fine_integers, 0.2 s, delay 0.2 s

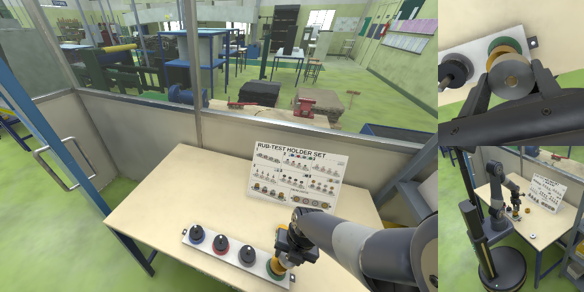R 296 49 131, 0 -1 -100, -1 -100 1, 55. Base. Camera 21 186 753, 74 29 -61, 37 -93 0
29621,4932,13140,31331,-80,-64,5461,0,0,0

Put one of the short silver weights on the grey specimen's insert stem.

29423,15414,13156,31436,-83,-73,4608,-5,-8,0
